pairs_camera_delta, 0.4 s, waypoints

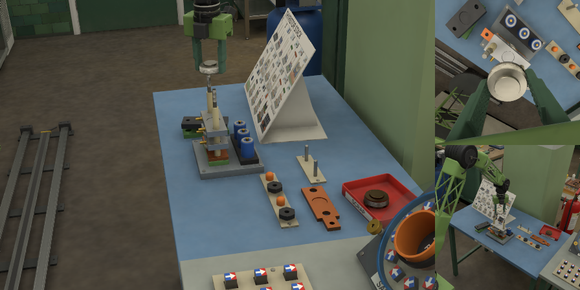R -17 -188 1519, 5 88 46, 88 18 -43, 55. Base. Camera 793, -5 -89 -46

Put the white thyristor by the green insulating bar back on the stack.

position x=+4 y=+66 z=+30 rotation rx=+0.1 ry=+0.7 rz=+0.2 grip=-9
